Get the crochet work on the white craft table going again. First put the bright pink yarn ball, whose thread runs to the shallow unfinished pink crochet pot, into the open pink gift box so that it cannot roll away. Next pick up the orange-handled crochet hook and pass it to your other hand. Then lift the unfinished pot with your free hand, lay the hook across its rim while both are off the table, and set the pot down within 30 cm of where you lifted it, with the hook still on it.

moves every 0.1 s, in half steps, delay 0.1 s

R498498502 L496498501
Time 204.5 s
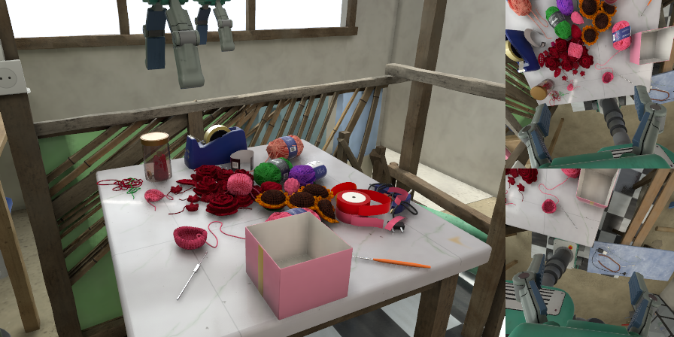C524 R474521365500600500546500411116e469469281 L478522452500600500546500411116e393457446

R504506509
R514518523500498500493
R527534541500496500500
R538548558500496500489
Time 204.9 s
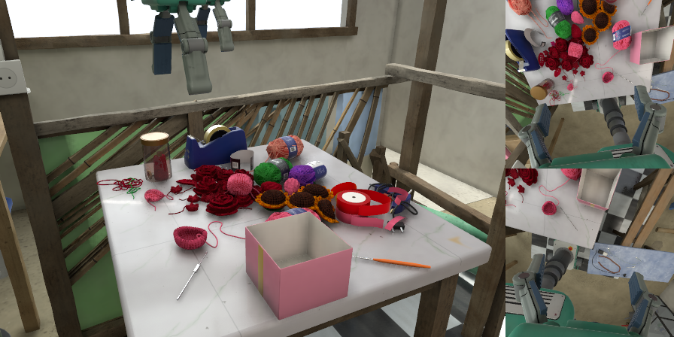C524 R476524368500600500547500412116e470469283 L477522452500600500546500411116e393457446

R545556567500496498500e538518570
R548560570500494498493
R548560572500494498500 L498496500
R550562572500494498497
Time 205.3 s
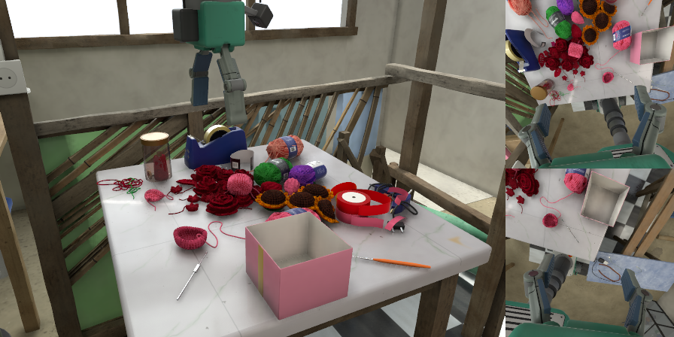C524 R486537382500600499550500414099e477472296 L478522452500600500546500411116e393457446

R548562572502496498500e535538575
R550562570502496498500
R550560570502494498500
R550560570500494498500
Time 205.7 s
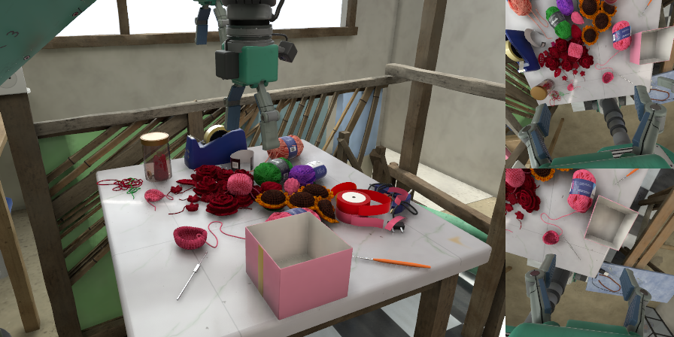C524 R497550396500600500553500415096e484478312 L478522452500600500546500411116e393457446

R548562572500494498500e524558580
R548562572502494498500
R549566568
R547566565502496498500
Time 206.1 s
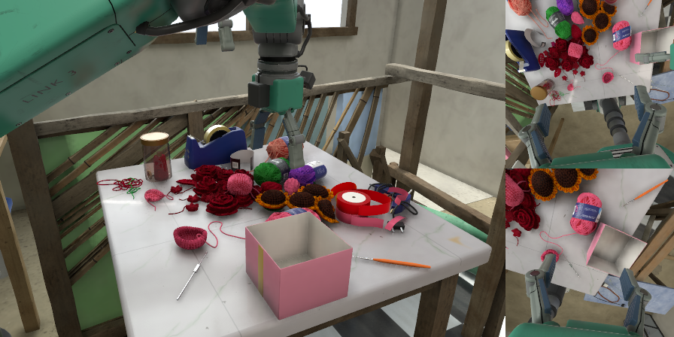C524 R508564411500600500557500418096e488489328 L478522452500600500546500411116e393457446

R544570563500496498500
R539570556500496498500
R529562544
R519546530e500554535
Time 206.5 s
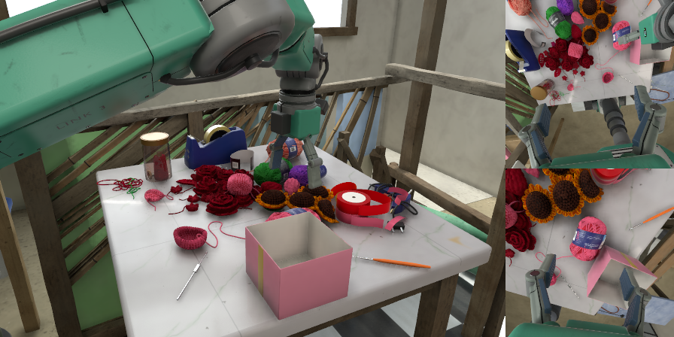C524 R517579423499600499559500419096e489502344 L478522452500600500546500411116e393457446

R510526514
R503508505
hold
R498496500
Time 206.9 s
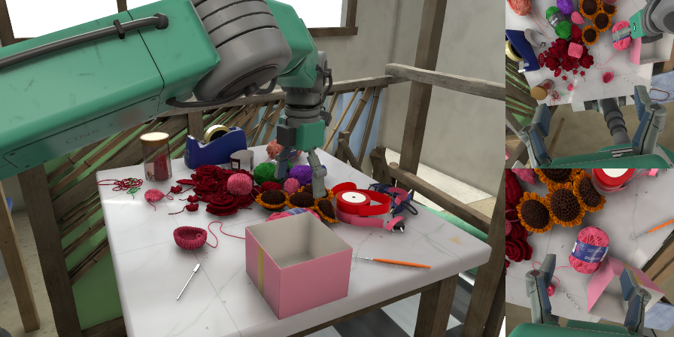C524 R519584426500600500559500419096e489509349 L478522452500600500546500411116e393457446

hold
hold
R498496498
R496494497
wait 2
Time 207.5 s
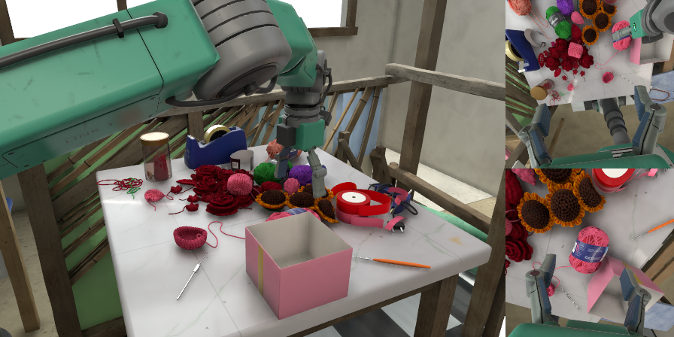C524 R519584426500600500559500419096e489509349 L478522452500600500546500411116e393457446

hold
R498516498
R500538498500502500500
R500564500
R500576500
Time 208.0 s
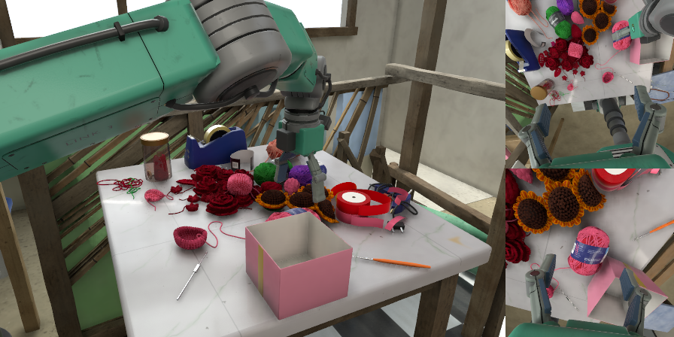C524 R519588426500600500559500419096e489511349 L478522452500600500546500411116e393457446

R498572500
R498558498e504546509
R498544498
R498534498
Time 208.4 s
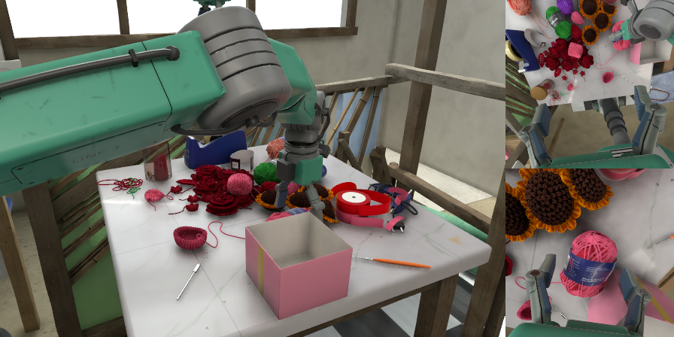C524 R520603426500600500558500419096e490519352 L478522452500600500546500411116e393457446

R498516500
hold
hold
R498496498500502500471
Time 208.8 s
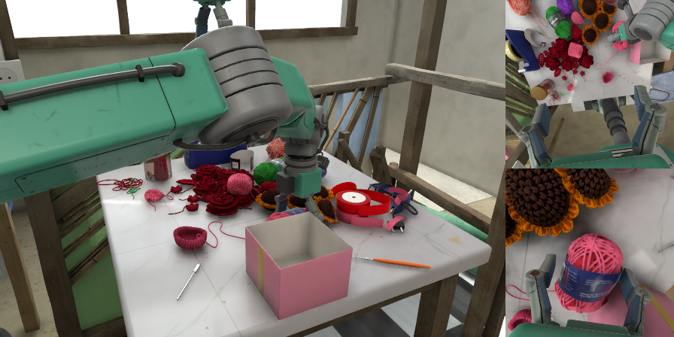C524 R519608426500600500558500419096e490522352 L478522452500600500546500411116e393457446

R498496498
hold
hold
hold
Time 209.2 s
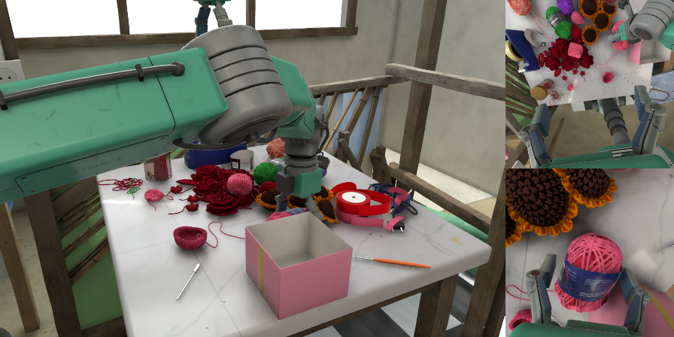C524 R520608426500600500558500418089e490522352 L478522452500600500546500411116e393457446

hold
hold
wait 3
R498474500500500500497
R498448500500500500496
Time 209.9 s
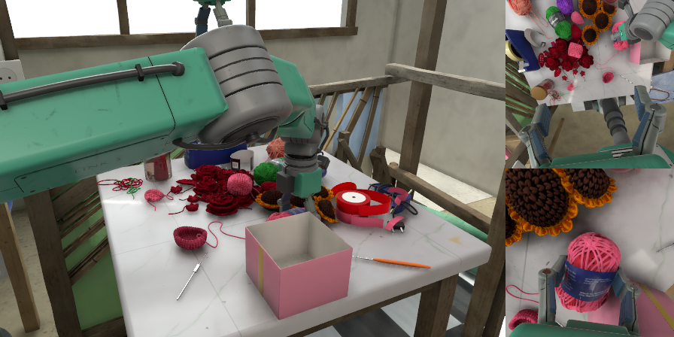C524 R520607426500600500558500418067e490522352 L478522452500600500546500411116e393457446

R498420500500500498509
R496408497500500500490e496460489
R498412498500508500505e496466491
R498426498500520500500
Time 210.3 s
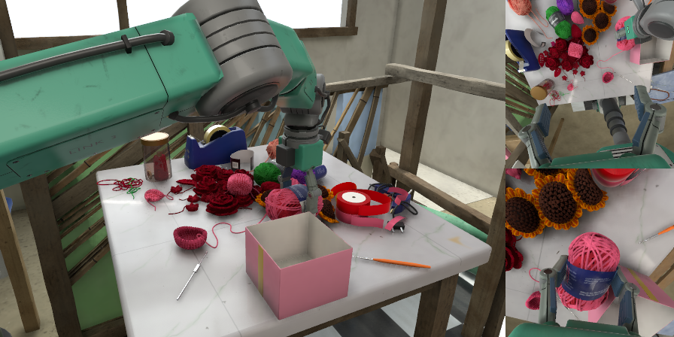C524 R520591426500600500557500418064e490514350 L478522452500600500546500411116e393457446

R496438491500530500500
R496446479500536500490
R495462460500538500505
R495478448500538500497
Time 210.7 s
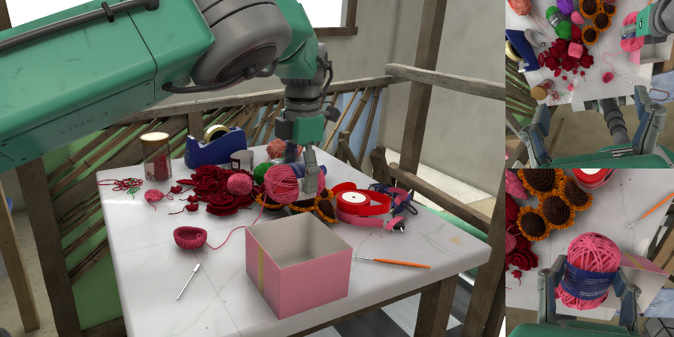C524 R519580423501600500538500407069e489505347 L478522452500600500546500411116e393457446

R494490442500540502500e513478452
R494496442500540502500
R495500440500538500500
R493500440500538500500
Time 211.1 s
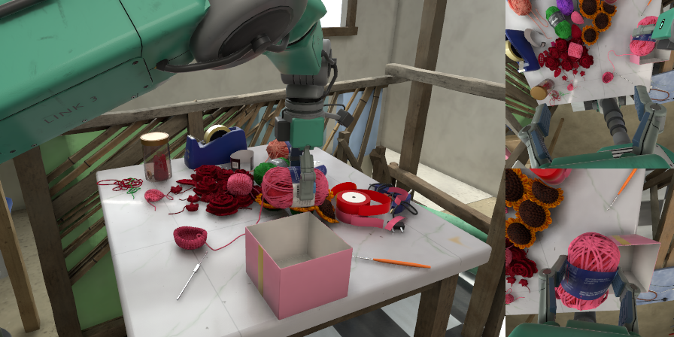C524 R518578411500600500510500401067e491498336 L478522452500600500546500411116e393457446

R492498442500540500500
R492498442500540502500
R492498442498538502500e502486458
R494498442498538500500
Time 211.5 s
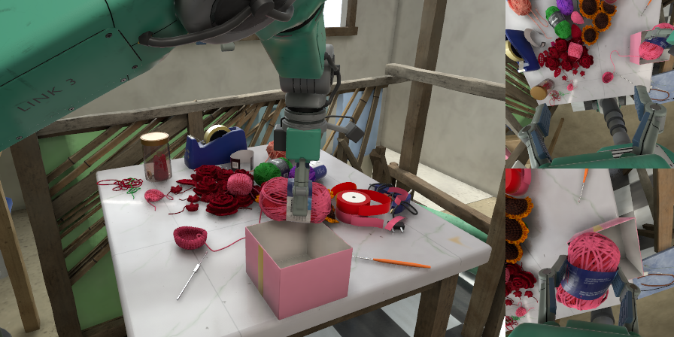C524 R517579399500600500482500402067e490492326 L478522452500600500546500411116e393457446

R495498448500534500500
R494498456500528500500
R494498475500518500500
hold
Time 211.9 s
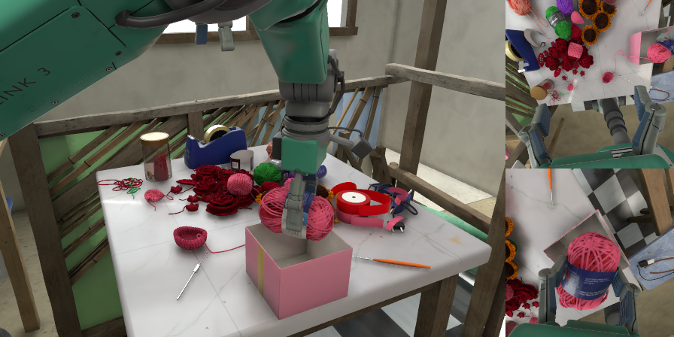C524 R516579389500600500460500408067e490488318 L478522452500600500546500411116e393457446

hold
hold
L496498501
hold
R496496501
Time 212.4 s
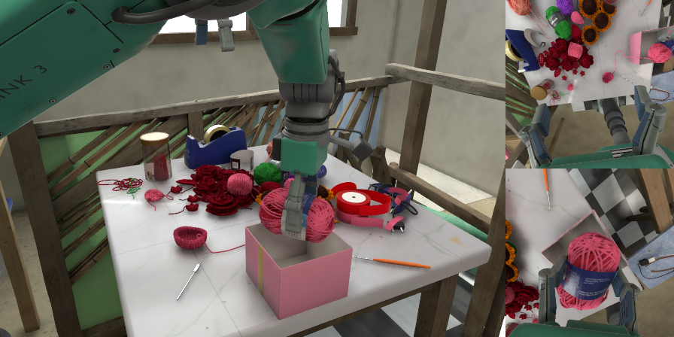C524 R516579389500600500458500409067e489487317 L478522452500600500546500411116e393457446

hold
R498496502
R498496502
hold
R498500502
R498514502
R499532504
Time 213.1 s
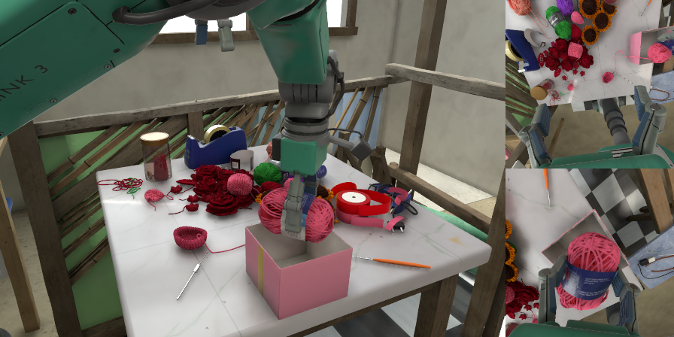C524 R516580389500600500459500409067e489487317 L478522452500600500546500411116e393457446

R499552504e517534517
R500562502e519540518
R498568500e517540519
R496566499e515540521
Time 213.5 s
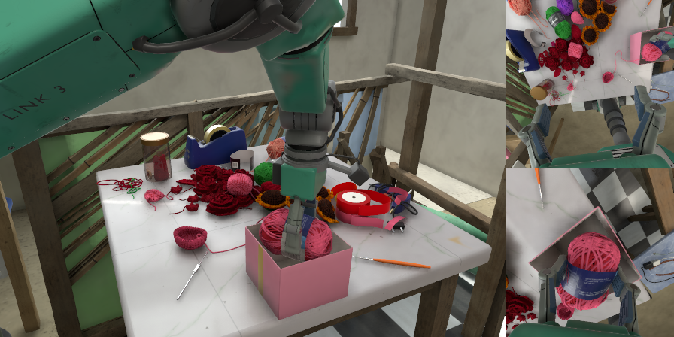C524 R517592389500600500458500409067e492492320 L478522452500600500546500411116e393457446

R496556501e513536521
R498544500e511532516
R498534500
R498526500500500500516
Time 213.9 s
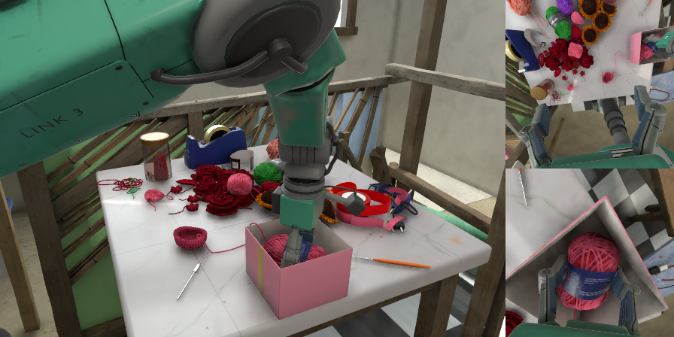C524 R517604389500600500458500409067e494499324 L478522452500600500546500411116e393457446

R496514501
hold
hold
R498496500
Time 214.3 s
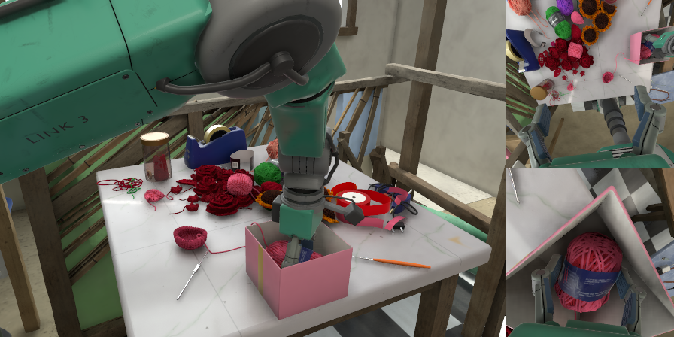C524 R516607389500600500458500409083e495501325 L478522452500600500546500411116e393457446

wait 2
R498474500 L497516506504504491485
R498448500 L496534511509506481464
R498418502e489466482 L493548517512508476500
R500402502498500498479e487462479 L493552517513510472460
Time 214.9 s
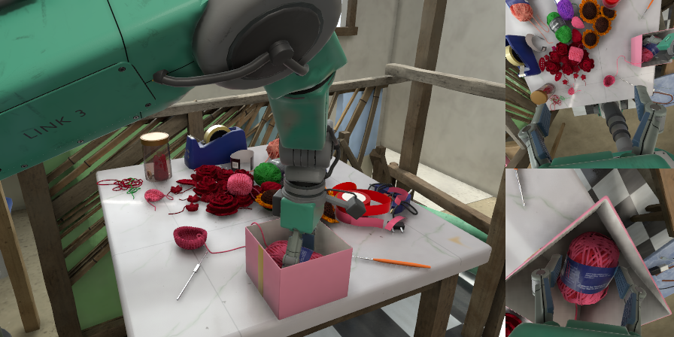C524 R517602389500600500459500409083e494498324 L478526453506600503544500410116e390456446

R515396507497496493500e484462489 L495558517514510470460
R536406513494492489460e483470505 L497558518512510470460
R565436520492488486460 L496558520512510470461
R588466528493488484463 L498558520512512470467
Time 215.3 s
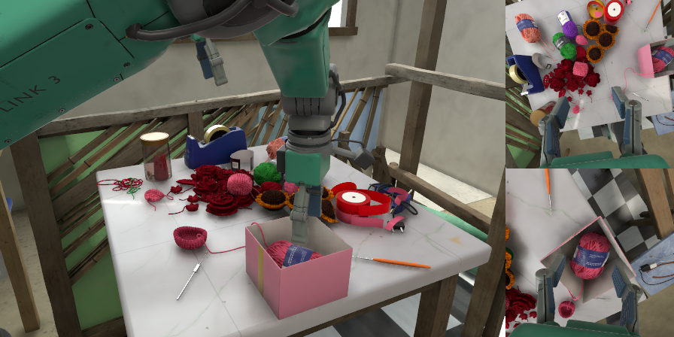C524 R520582390504600498461500408063e490490321 L477538457526596511538500408061e385452444

R602490533493488482500 L498560520512512468500
R606496533495486481500e510550559 L497558518512510468500
R604498533495486481500e512562559 L495556517510510467500
R604504531495488481500 L497554516510510469500
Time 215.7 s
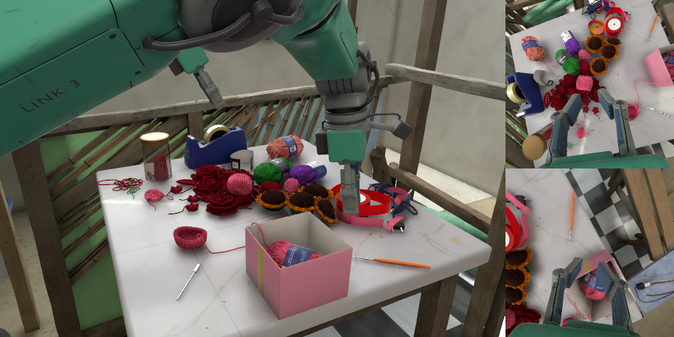C524 R541578397516599495470500405026e491495331 L477552461548586515531500405028e385452441

R598520532496492487500 L497556516508510469500
R586542528499496492500 L497558516508510467500
R558570519 L497558516508512467500e564540504
R529584509 L498554514508512469500e563546534
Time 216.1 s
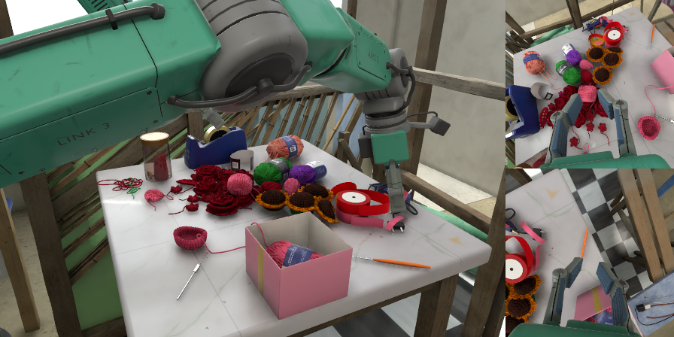C524 R561582403524597493475499403026e492511344 L477564464567572516524500403028e393456437

R508576503 L496544513505508472500e553544554
R500552500 L496534511504506478500e541538556
R496524499 L497516508502504486500e525524539
Le511512518
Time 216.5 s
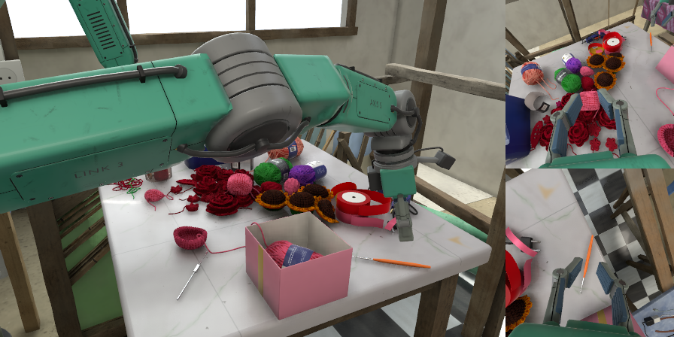C524 R565597404525597494475500403026e492524349 L477574467580558514517500401028e403464445

hold
hold
hold
hold
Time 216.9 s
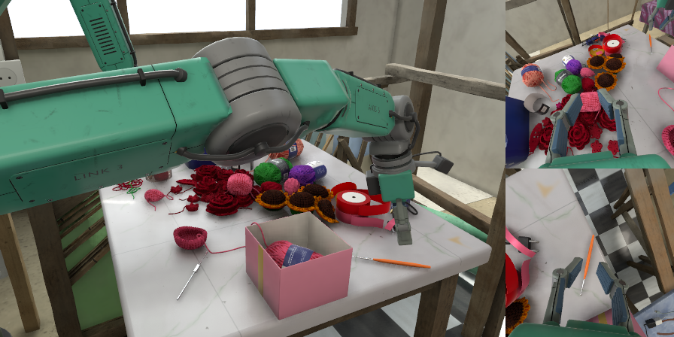C524 R565599404525597494476500403026e492525349 L476575467582556514516500401028e404465447

R497498495
L498494498
hold
L498496500
hold
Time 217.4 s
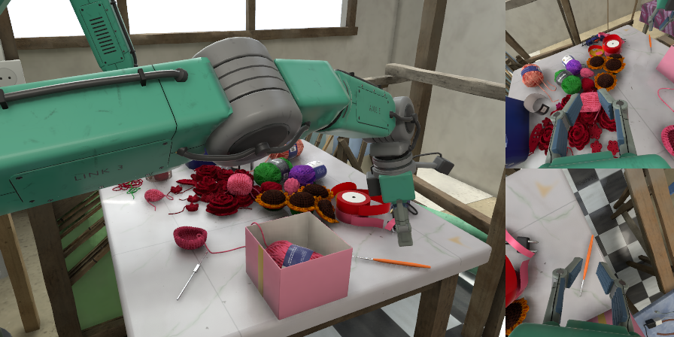C524 R565599404525597494476500403026e492525349 L477575467582556513516500401028e404465446

hold
R492518501
R487542502
R487556502
R494550501
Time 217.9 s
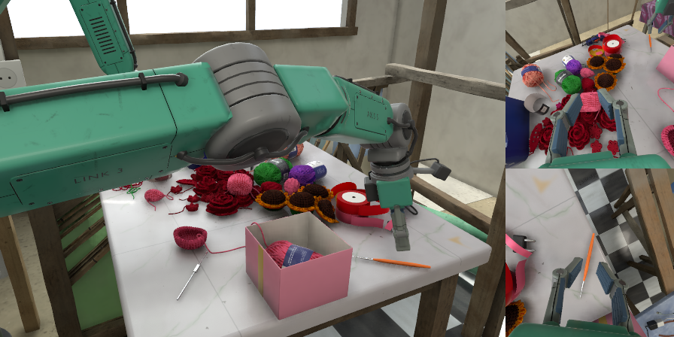C524 R564603404525597494475500403026e492527350 L476575467582556514516500401028e404465446

R496538499
R496526499
R496512497
hold
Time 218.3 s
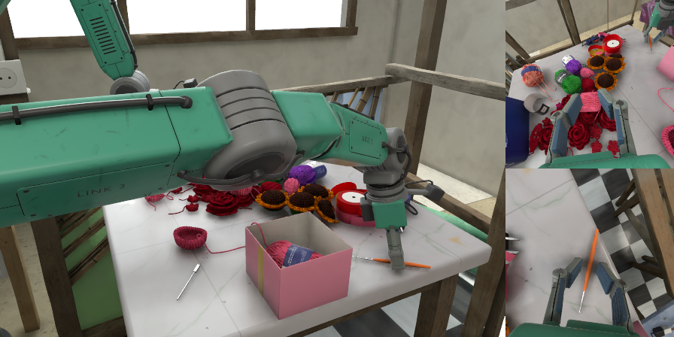C524 R564612405525597494475500403026e492533352 L477575467582556514516500401028e404465446

R494502499500498500474
hold
hold
hold
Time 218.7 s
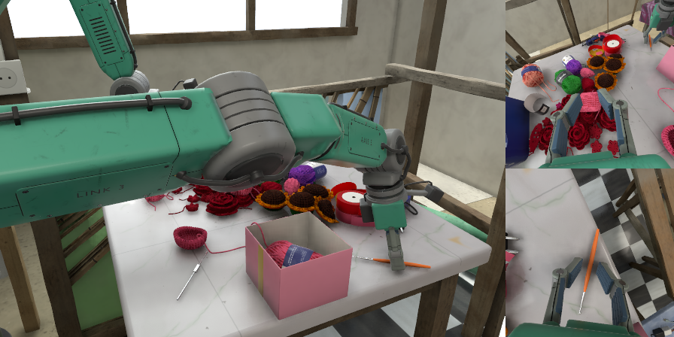C524 R564612405525596494476500403026e492533352 L476575467582556513516500401028e404465446

R496502497
hold
hold
hold
R496482497 L492500499503502496500
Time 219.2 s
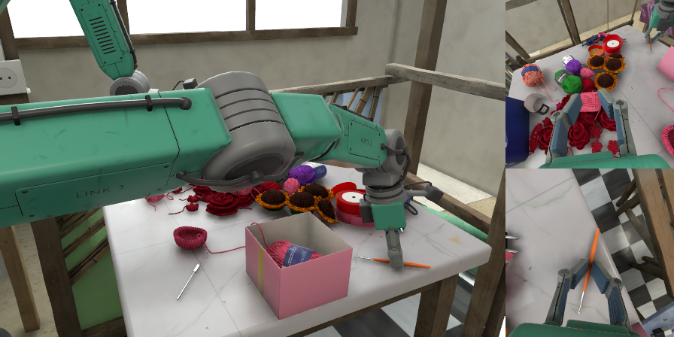C524 R564613405525597494476500403008e492533351 L476575467582556513516500401028e404465446

R496458497 L484504499505506495500
R498424498 L476508500505508493500
R496402499e502456490 L471508501505510493500
R490396500 L469508501505512493500
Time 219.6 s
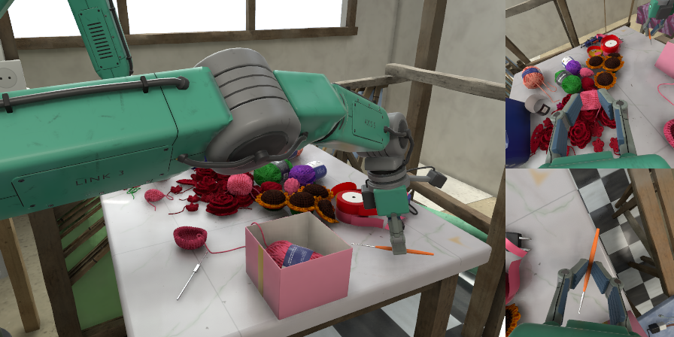C524 R564603405526596494476500403008e492527350 L473576467584552512512502401028e405466448

R481406503500494500500 L469508501503512492500
R466426508500480500500 L469508501503512492500
R450450515498468502500 L467508500503514494500
R437474521498462502500 L468506498503514496500
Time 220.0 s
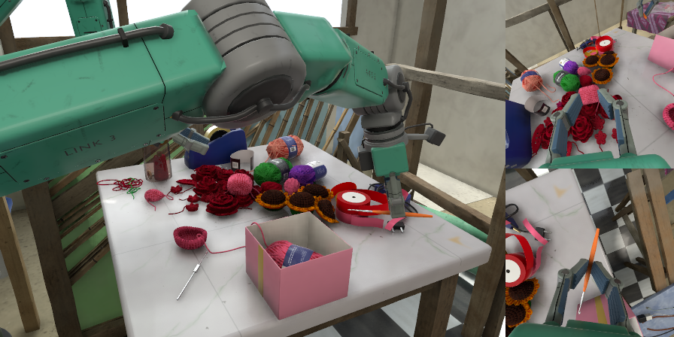C524 R559586406526596496485500401008e492513345 L467579467588548505503505400028e406469453

R433490522500462500500 L467508500503514496500
R431496522502460500500e502474478 L468506498502516498500
R433496522500460500500e501482482 L468506498500518498500
R433496522500460502500e501486486 L468506496500518500500
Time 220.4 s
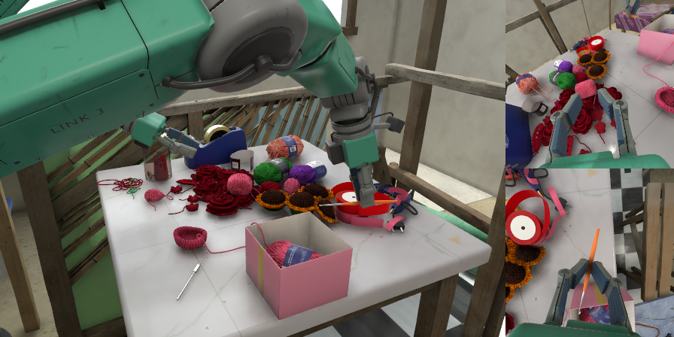C524 R546584411526596503514500401008e491503340 L461580467589546496492507401028e406471459

R433498524500462502500e497488493 L466506498502518502500
R433496522502462500500e499490492 L466504498502518502500
R431498522500460500500 L464504496502520502500
R433496522500460500500 L464504496501520504500
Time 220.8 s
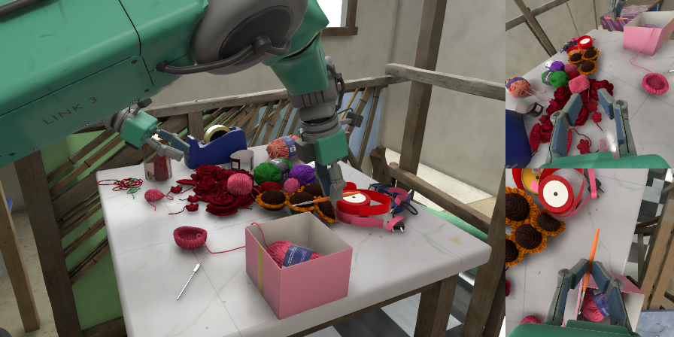C524 R532584416524596511541500409008e491499337 L454582467587547485479507402028e405472466

R433496522500460502500 L464504498501522506500
R431496522500460500500 L464502496503522507500
R431498520500462500500 L464502496503522509500
R433498522500462500500e502506502 L464502496503524509500
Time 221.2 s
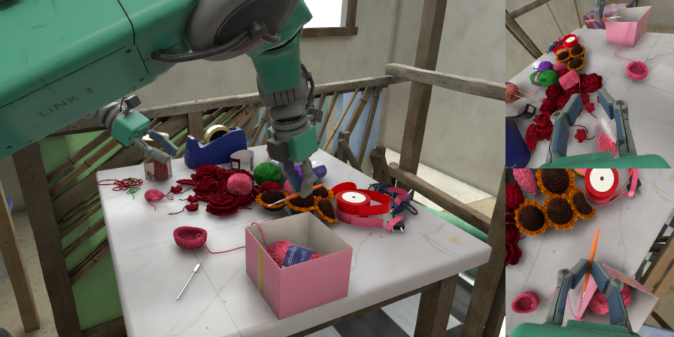C524 R518584421520596517565499424008e490496336 L447583466582551473464508407028e402472470

R433496522500460502500 L464502496502524511500
R433498520500460502500 L463502493504526513500
R433498520502462500500 L463500493504526513500
R431498522502462500500 L461500493504526513500
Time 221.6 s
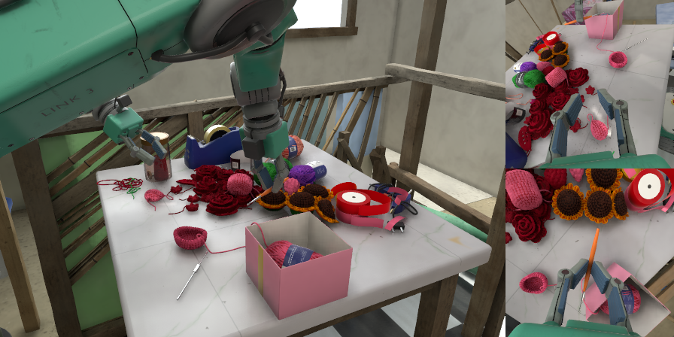C524 R504584426514597521584500446008e489496337 L439584465571558460447506415028e400470471

R433496522500460500500 L461500493506526513500
R433496520500460500500e501516514 L460500495507526516500
R432498518500460500500 L463498493505526515500
R432498518500462502500 L471498493506522513500
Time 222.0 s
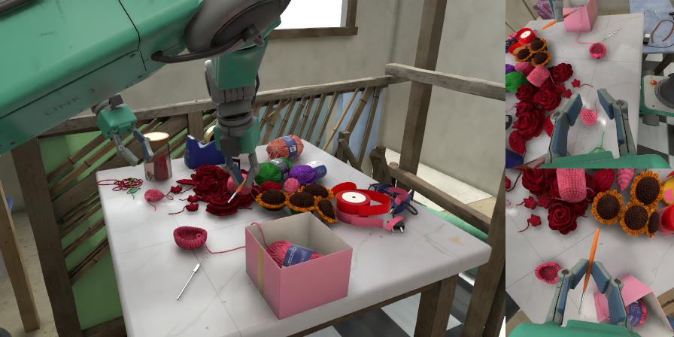C524 R490584431508597525596499472008e488496339 L431585465556566451432503426028e399468468

R433496522500462502500 L479498494504516511500
R433498520500460500500 L487498496503508507500
R433498520502460500500
R433498520502460500500e500522524
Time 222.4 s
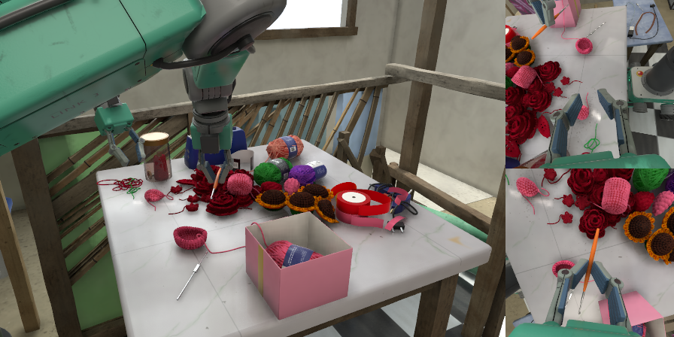C524 R477584436501597526600499500008e487498344 L427585464547571447425500433028e400467463

R433496520500462500500e497524526
R433498520500462500500
R431498520500462502500
R431496520502460500500
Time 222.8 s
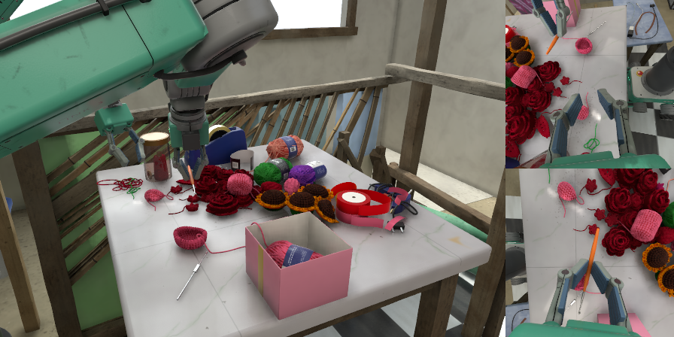C524 R463584441493597525596500528008e486502349 L427585464547571447425500433028e400467463

R433496520502460500500
R434498518500460500500
R436498519500462500500e487530538
R444496516500468500500e488526532
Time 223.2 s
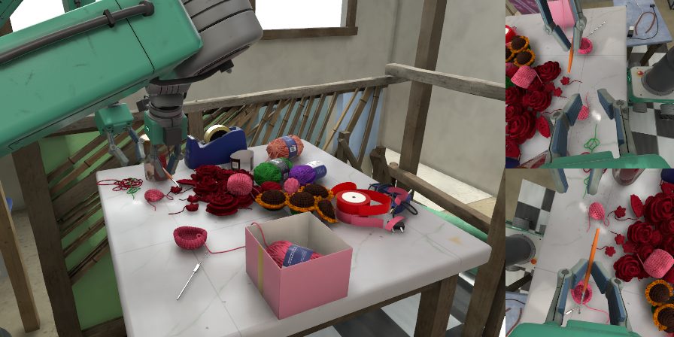C524 R449584445486597522584500554008e483504356 L427585464547571447425500433028e400467463

R455496512502474502500
R475496506
R492498501500496500500
hold
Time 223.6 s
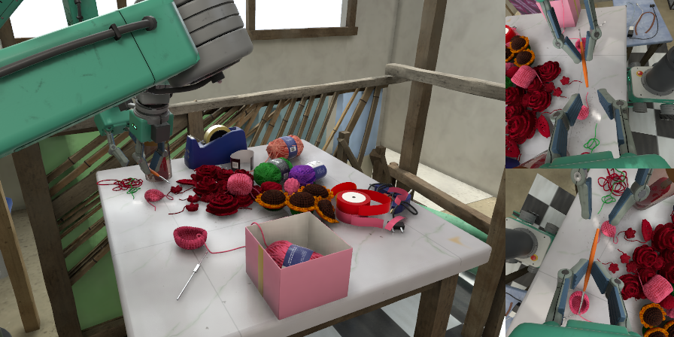C524 R441584448482596520575500566008e481508361 L427585464547571447425500433028e400467463

hold
R499496496
hold
hold
L498496498
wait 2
L509496485
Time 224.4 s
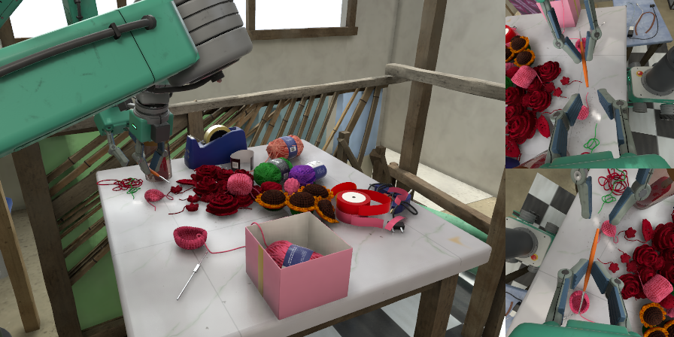C524 R441584448483597519575500566008e481508361 L427585464547571447425500433028e400467463

L519496475
L524496470
L521498471
L519498475
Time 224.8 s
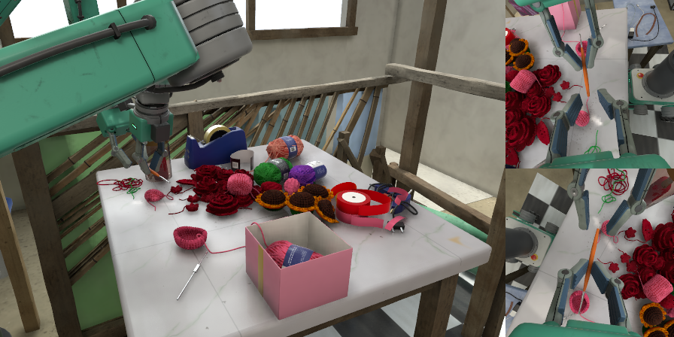C524 R441584448483597519575500566008e481508361 L430585460547571447425500433028e401466460

L514496480
L508496487
hold
hold
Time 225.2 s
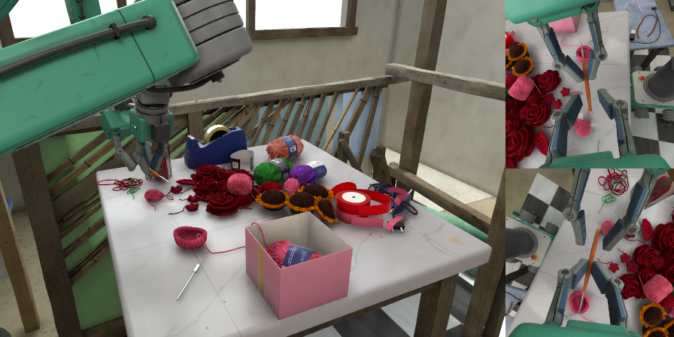C524 R441584448483597519575500566008e481508361 L433585456547571447425500433028e402466457

L498496498500500500472
L498496498
hold
hold
hold
